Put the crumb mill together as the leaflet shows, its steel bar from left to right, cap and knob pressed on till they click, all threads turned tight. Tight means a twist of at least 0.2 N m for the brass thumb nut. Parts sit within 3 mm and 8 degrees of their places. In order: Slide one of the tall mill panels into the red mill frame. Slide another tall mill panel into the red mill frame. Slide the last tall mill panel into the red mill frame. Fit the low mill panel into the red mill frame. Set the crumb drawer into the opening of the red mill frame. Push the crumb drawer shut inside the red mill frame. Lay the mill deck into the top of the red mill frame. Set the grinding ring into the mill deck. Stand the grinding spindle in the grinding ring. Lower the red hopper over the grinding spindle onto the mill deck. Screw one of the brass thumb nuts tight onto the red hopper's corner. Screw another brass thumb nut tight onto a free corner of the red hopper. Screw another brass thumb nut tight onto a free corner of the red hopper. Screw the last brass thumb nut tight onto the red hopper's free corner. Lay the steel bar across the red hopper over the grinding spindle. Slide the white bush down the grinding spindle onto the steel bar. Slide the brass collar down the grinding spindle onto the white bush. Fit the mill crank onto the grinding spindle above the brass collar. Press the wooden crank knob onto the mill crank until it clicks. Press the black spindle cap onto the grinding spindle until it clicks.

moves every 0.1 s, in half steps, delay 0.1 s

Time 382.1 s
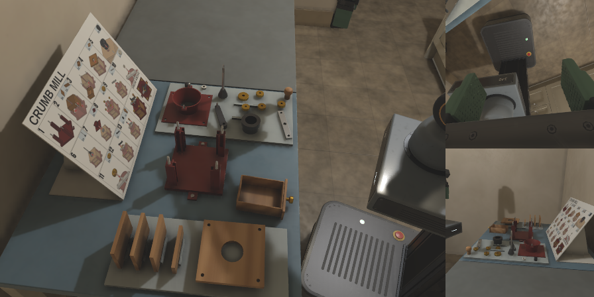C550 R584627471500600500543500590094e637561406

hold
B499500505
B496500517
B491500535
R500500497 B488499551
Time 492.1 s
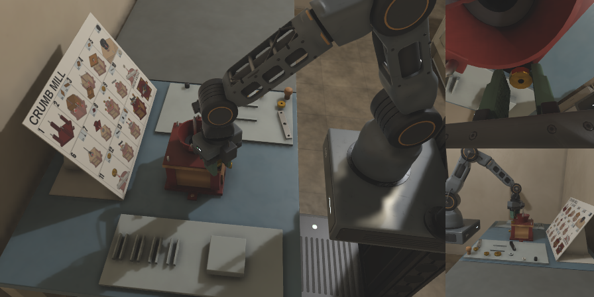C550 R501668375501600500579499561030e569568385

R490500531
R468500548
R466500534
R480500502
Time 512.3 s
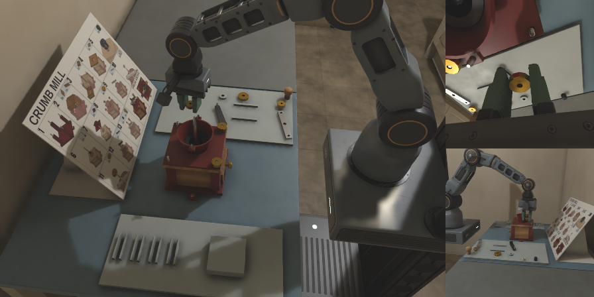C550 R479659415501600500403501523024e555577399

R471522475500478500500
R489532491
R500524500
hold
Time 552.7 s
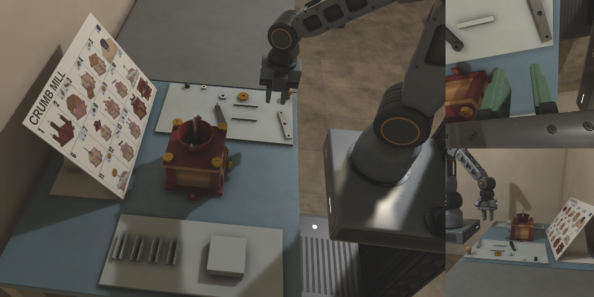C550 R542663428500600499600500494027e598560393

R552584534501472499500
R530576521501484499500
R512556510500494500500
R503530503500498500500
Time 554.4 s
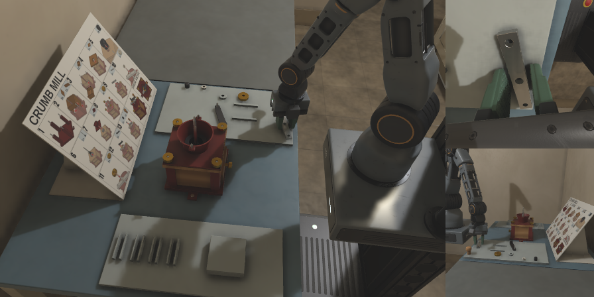C550 R550692433500600500599500511027e579566409

R500500500500500500473
R500500500
hold
hold
hold
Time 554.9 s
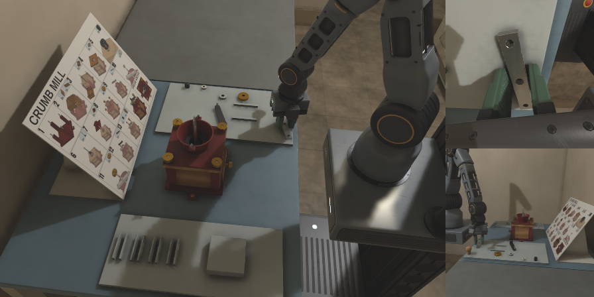C550 R550692433500600500599500511018e579566409

hold
hold
hold
R497482497
R489462494
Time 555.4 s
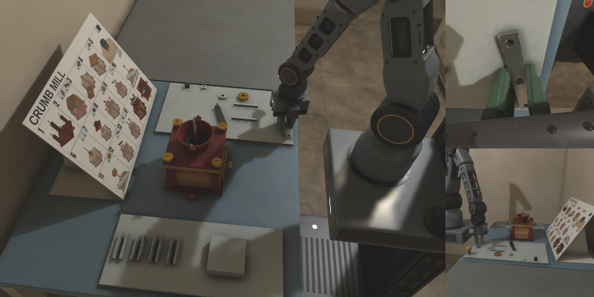C550 R549691433500600500599500511018e580566408

R470444482500504500500
R448434469500506500500
R434434460500508500500
R427438456500508500500
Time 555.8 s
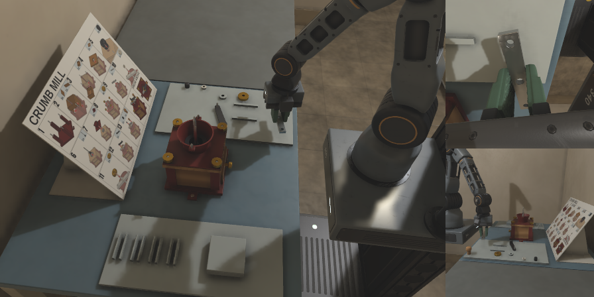C550 R539678427500600500600500507018e586562399

R426440454500508500500
R426442454500508500500
R424442455497508500500
R424442455497508500500
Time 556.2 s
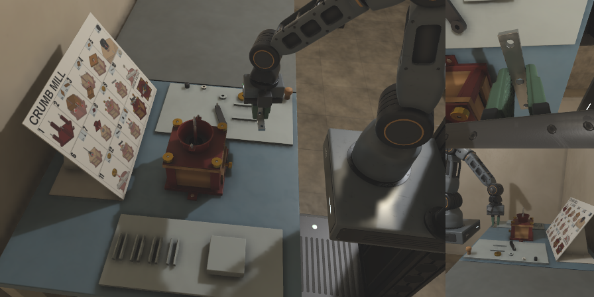C550 R523665417501600500600499501018e586562396

R424442455500508500500
R424442453500508500500
R424442453499508501500
R424442455499508501500
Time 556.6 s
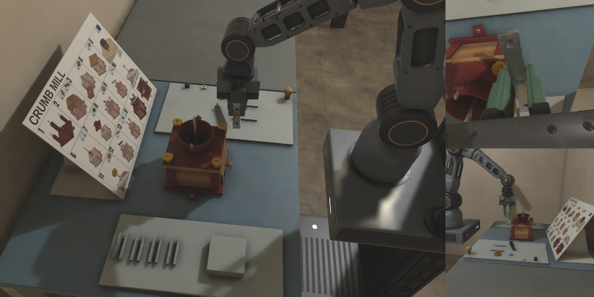C550 R507652407501600500600499495018e581563394

R426442457500508500500
R427444456500508500500
R431458457499508501500
R439474463499506501500
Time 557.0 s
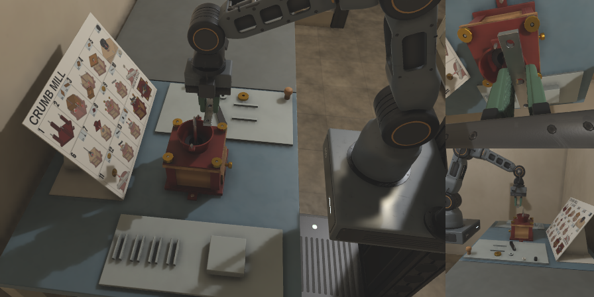C550 R491641397501600500599499489018e572566392

R460502477
R483522491
R499518499
hold
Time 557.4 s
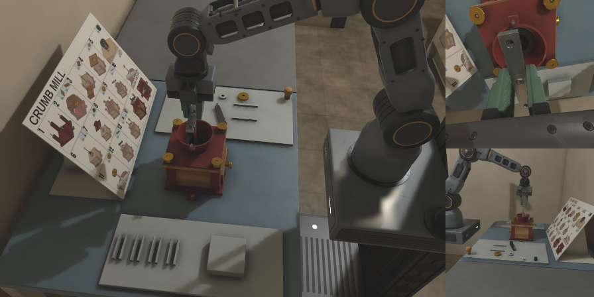C550 R486643394501600500599499488018e567568391

R500500500
hold
R500502500
R501512501
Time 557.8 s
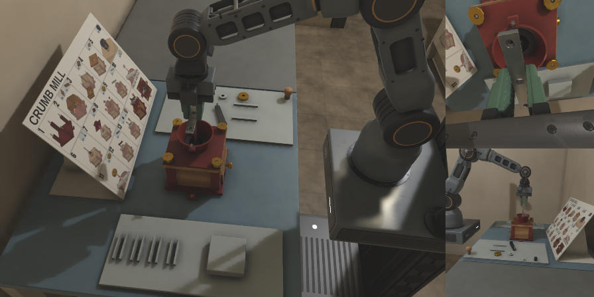C550 R486643394501600500599499488018e567568391

R501522501
R499524501500500497500
R499522501500500492500
R497520500499500490500
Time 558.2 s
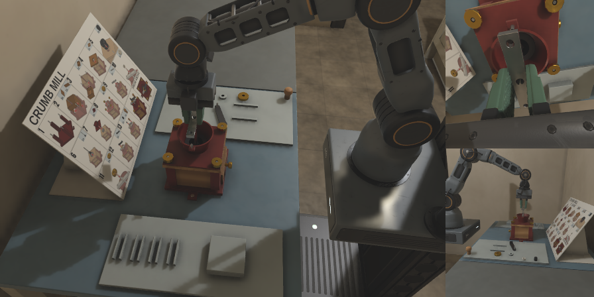C550 R486648394503600500599497488018e565570391

R497516500498500489500
R499512501
R500510500
R504506499501500501500
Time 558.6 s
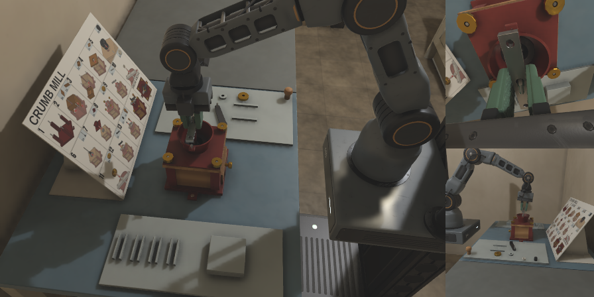C550 R486651394509600499599491488018e561572392

R507504499501500504500
R503506500501500510500
R500508500502500514500
hold
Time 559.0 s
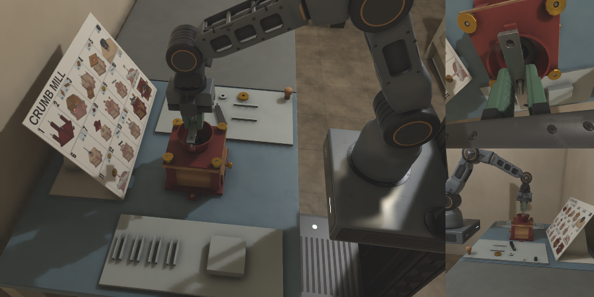C550 R486651394501600500599499488018e565570391

hold
hold
R500498500
R500490500
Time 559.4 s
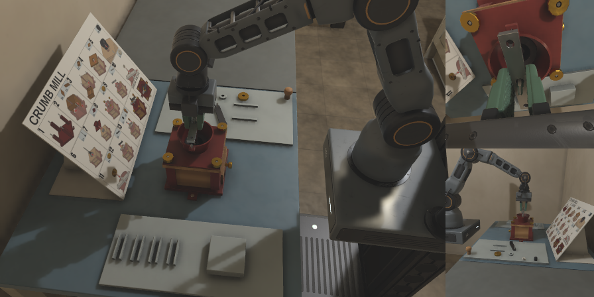C550 R486651394501600500599499488018e565570391

hold
R501494499
hold
R500498500
hold
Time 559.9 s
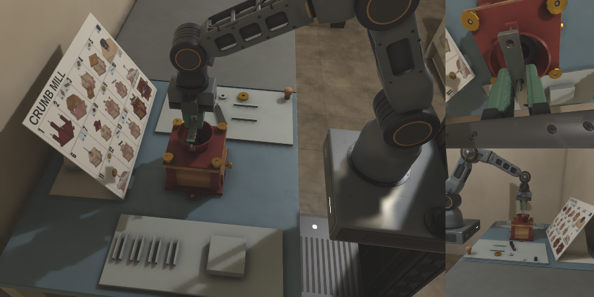C550 R486650394501600500599499488018e566569391

R499500501498500491500
R496504501498502483500
R494508500
R499508499499500496500
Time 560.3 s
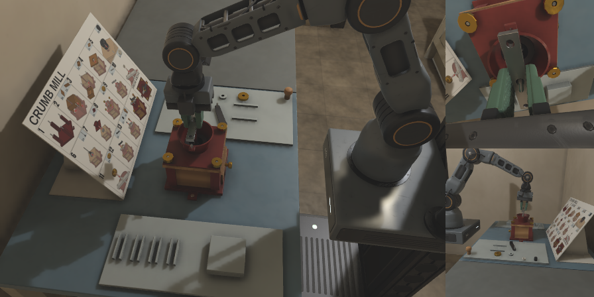C550 R486651394509600499599491487018e562572392

R504504499499498501500
R506502500501500504500
R503502500502500511500
R501504499502500514500
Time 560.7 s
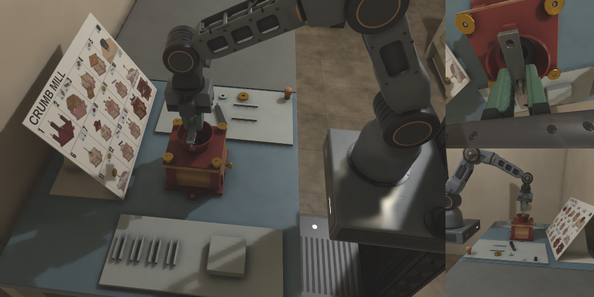C550 R486652394505600499599495487018e563571391

R500502500501500510500
hold
hold
R500506500
R501514501
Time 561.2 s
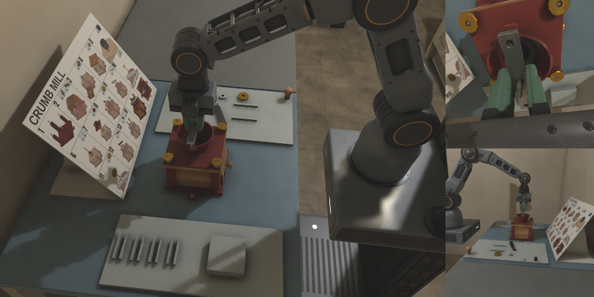C550 R486652394500600500599500487018e565570391

R500518500
R500518500
R500516500
R500514500
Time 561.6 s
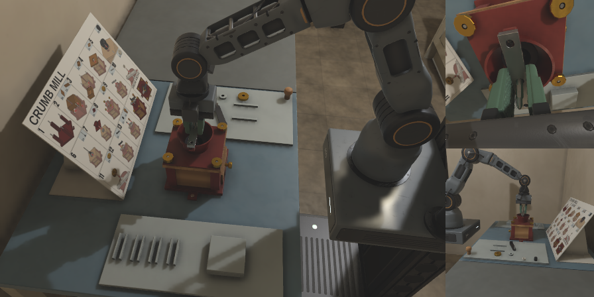C550 R486656394500600500599500487018e563571391

hold
R500502500
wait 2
R500502500500500500510
hold
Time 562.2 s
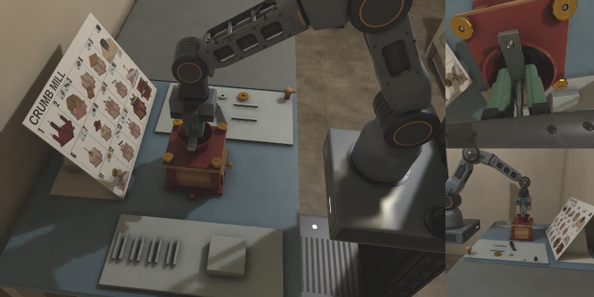C550 R486658394500600500599500487018e563571391

hold
hold
hold
hold
R500488500
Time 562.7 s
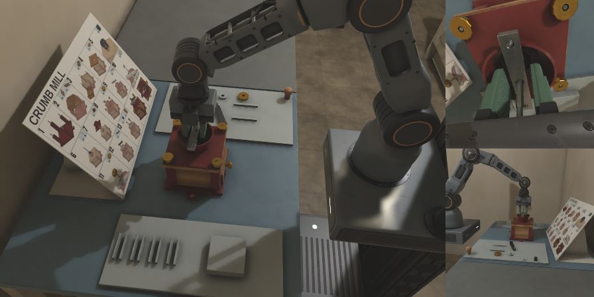C550 R486658394500600500599500487028e563571391

R500472500
R500448500
R500426500
R502432514
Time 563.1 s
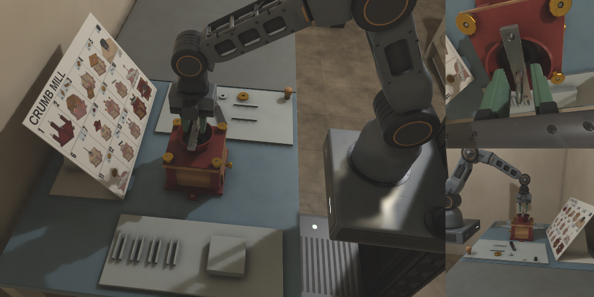C550 R486650394500600500599500487028e567569391

R501462537
R501498564500500500504
R502526582
R504542591
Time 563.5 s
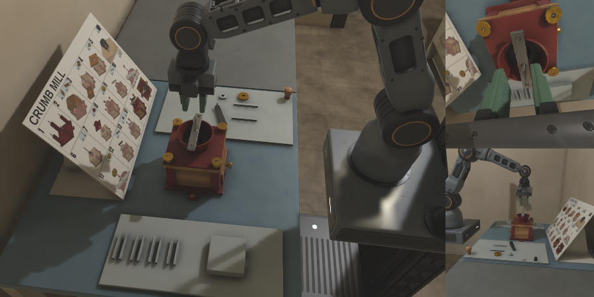C550 R487644404500600500599500487028e567569395

R503548592
R503548592
R504548594
R504548591
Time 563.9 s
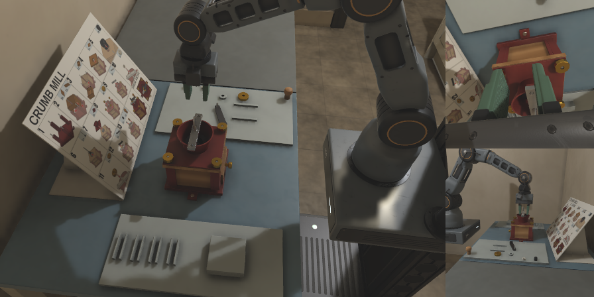C550 R487654424500600499599500487032e562572403

R504548591
R503548592
R503546592
R503546592
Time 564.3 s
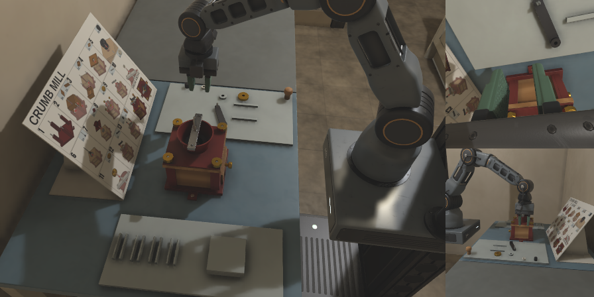C550 R488664444500600499599500487032e557579413

R504548591
R504548591
R504546591
R503540578
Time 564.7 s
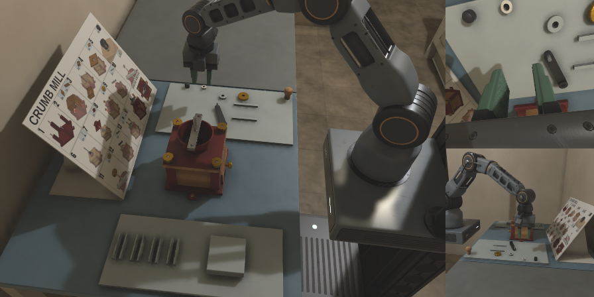C550 R489676466500600499599500487032e552589424

R502530558
R500516533
R501506513
hold
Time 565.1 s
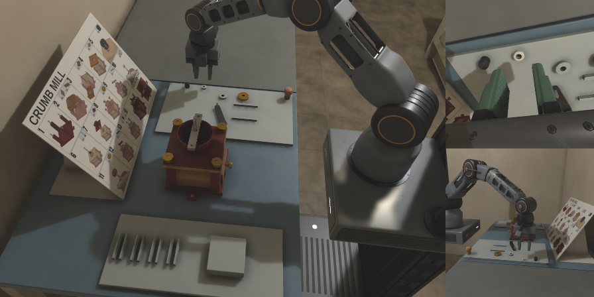C550 R489680474500600499599500487032e551594429

hold
hold
hold
R500512500
R499528501
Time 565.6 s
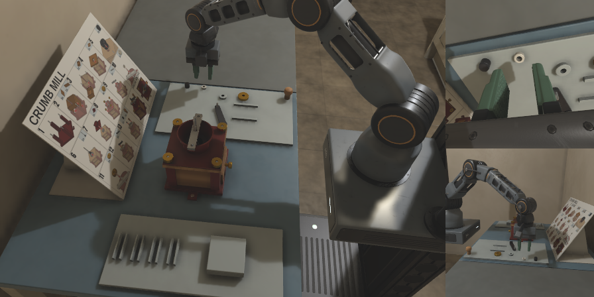C550 R489681474500600500599500487032e551594429

R499544501
R500550500
R500544500
R500532500
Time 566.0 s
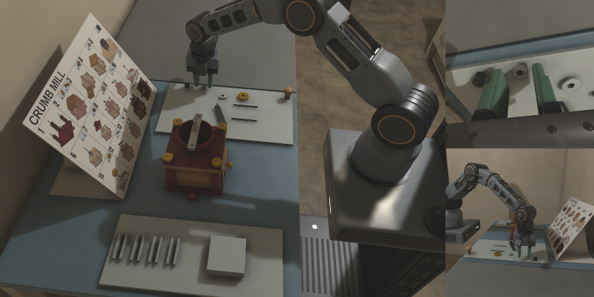C550 R489691474500600500599500487032e548599430

R500516500
hold
hold
R500500500500500500468
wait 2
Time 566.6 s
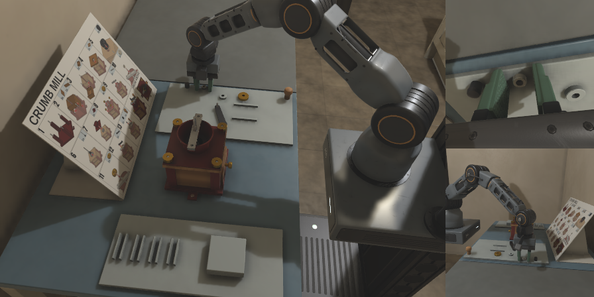C550 R489693474500600500599500487032e548600431

hold
hold
hold
hold
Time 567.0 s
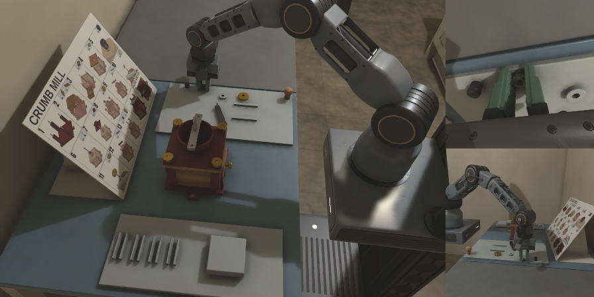C550 R489693474500600500599500487015e548600431

hold
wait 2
R499480496
R498458486
R498442459
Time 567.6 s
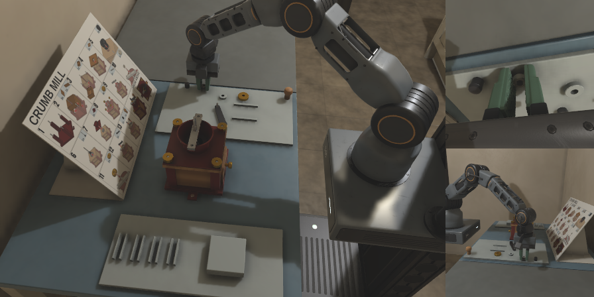C550 R489689473500600500599500487015e549597429

R498436432
R497434413
R497438408
R496442406
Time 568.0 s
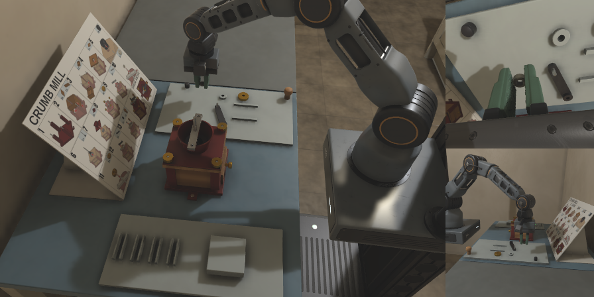C550 R488675456500600500599500487015e553585419

R496444406
R496444406499498499500
R496442406
R496442406
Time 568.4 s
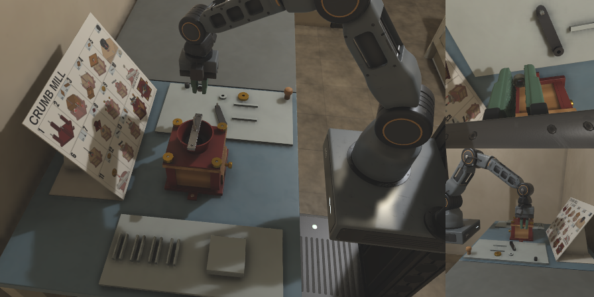C550 R487663436500600500599500488015e559576408

R496442406
R496442406
R496444406
R496442406
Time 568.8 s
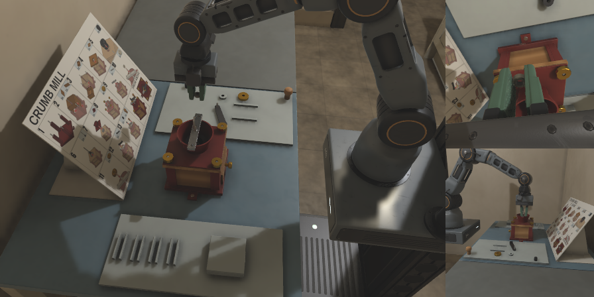C550 R487650416500600500599500488015e565570398

R496444406500498500500
R496456412
R497472422
R498500450
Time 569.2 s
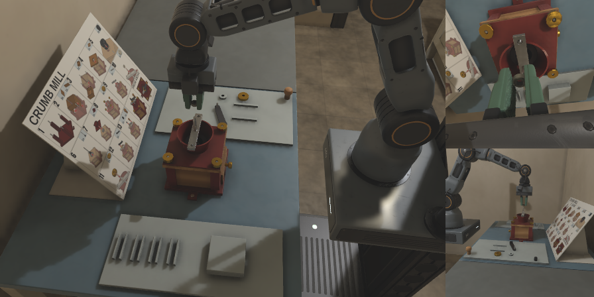C550 R486641397500600501599500489015e568568392

R500520479
R499520496
hold
R500502500
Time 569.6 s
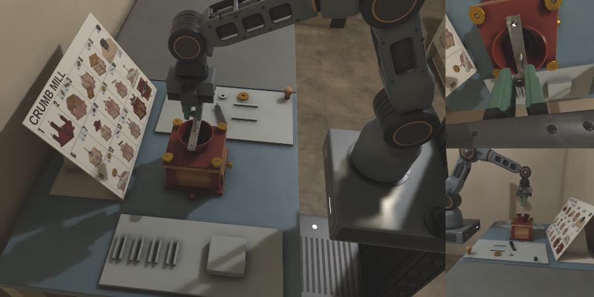C550 R486644394500600500599500489015e567569391

hold
hold
hold
R500510503
R500522503499500499500
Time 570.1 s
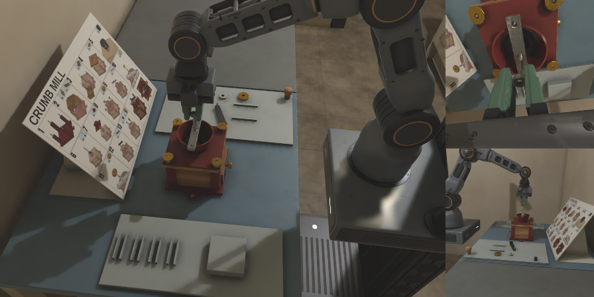C550 R486644394500600500599500489015e567569391

R500524500499500496500
R499522499499500493500
R497520500499500490500
R496518501498500489500
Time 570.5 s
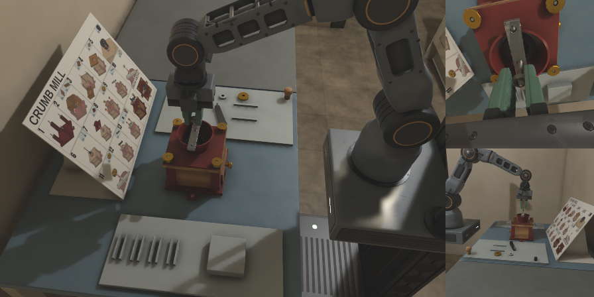C550 R486649394504600499599496489015e563571391

R499514501499500493500
R500510500500500497500
R501506499501500501500
R504504499501500504500
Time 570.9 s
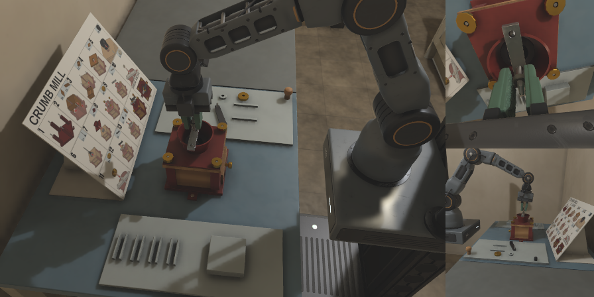C550 R486652394509600499599491489015e561572392

R504502499501500510500
R500504500501500516500
hold
hold
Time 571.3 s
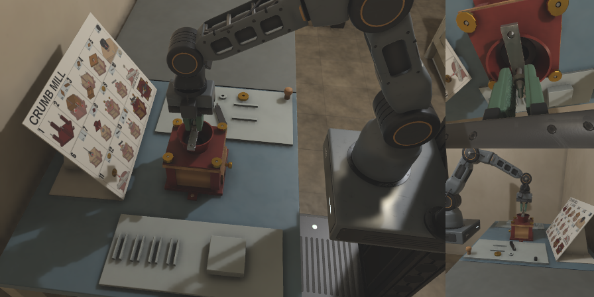C550 R486653394501600500599499489015e565570391

hold
R500506500
R500514500
R500518500
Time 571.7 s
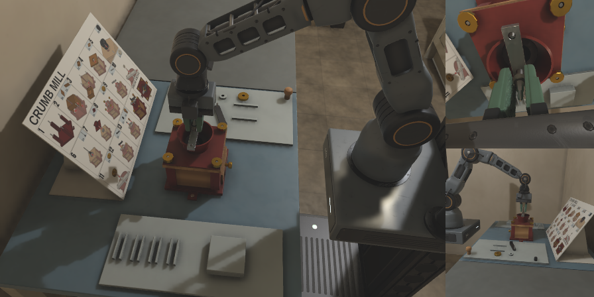C550 R486654394501600500599499489015e564570391

R500514500500500500512
R500508500
hold
hold
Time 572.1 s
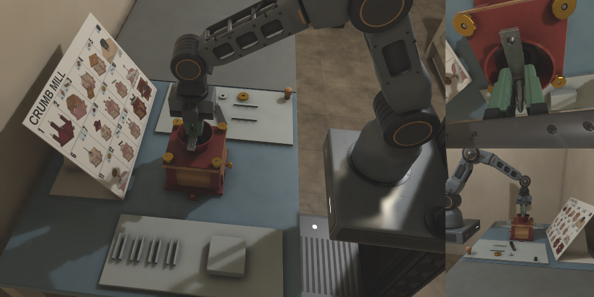C550 R486656394501600500599499489022e563571391

hold
hold
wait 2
R500478500
R501456501
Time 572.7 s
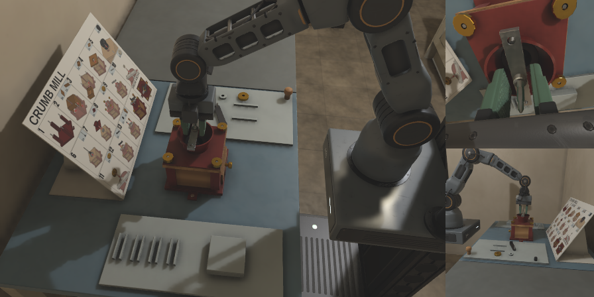C550 R486655394501600500599499489027e564570391

R503438503
R504434510500500500523
R517462536
R532502562
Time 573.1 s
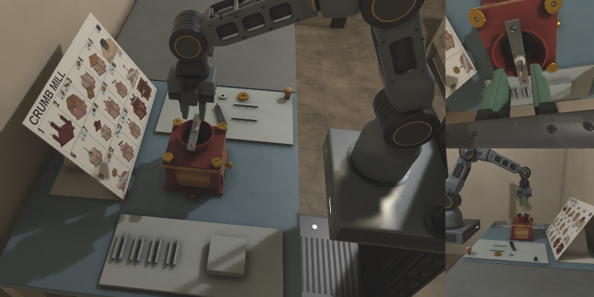C550 R489643399500600500599500489027e569568392

R540532580
R543546586
R543552588
R541552587500502500500
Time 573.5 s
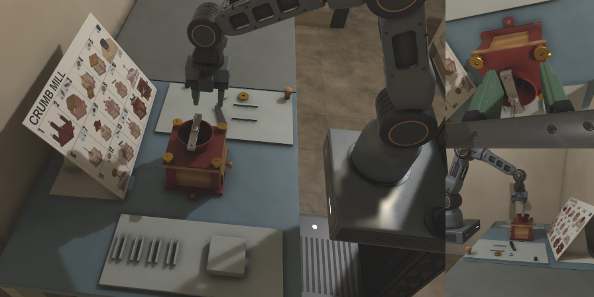C550 R497652416500600499599500489050e572567398

R543552586
R544552587
R544552587
R543550586
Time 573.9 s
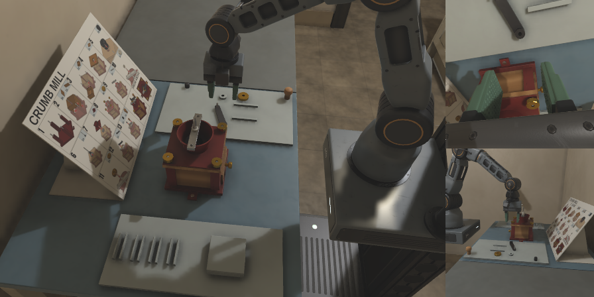C550 R506663434500600499599500488050e571568404

R541550587
R541552587503502500500
R543552586
R542548581
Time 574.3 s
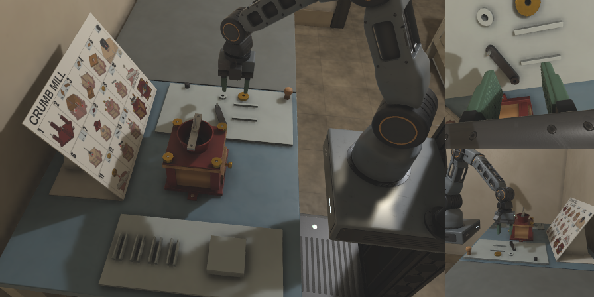C550 R515674453500600499599500487050e569572414

R532538565
R520526546
R509512522
hold
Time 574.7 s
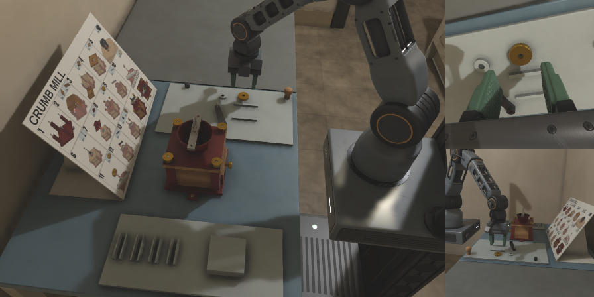C550 R520680464500600499599500487050e568575421

R500500500
hold
R500502500
R500512500
R500526500
